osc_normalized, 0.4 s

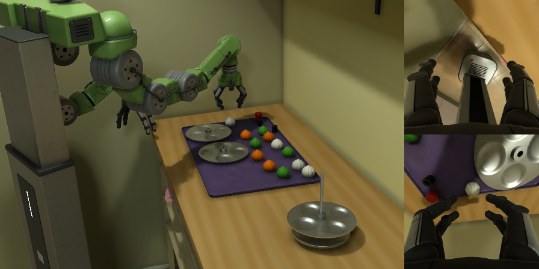R 681 21 951, 15 20 -97, -82 57 0, 52, tips 19 -34 147, 18 34 147, -18 35 146, -18 -34 146. L 345 194 901, 0 0 -100, 31 -95 0, 126, tips 18 74 147, 18 -74 147, -18 -74 147, -18 74 147. Base. Camera -632 -1531 1663, 55 74 -38, 78 -62 -6

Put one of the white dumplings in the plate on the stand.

[0.047, 0.101, -0.121, -0.002, 0.010, 0.023, 0.17, 0.000, 0.000, 0.000, 0.000, 0.000, 0.000, 0.000, 0.000, 0.000, 0.000, 0.000, 0.000, -0.001, 0.003, 0.000, 0.000, 0.000, 0.000, -1.00, 0.000, 0.000, 0.000, 0.000, 0.000, 0.000, 0.000, 0.000, 0.000, 0.000, 0.000, 0.000, 0.000, 0.000, 0.000]
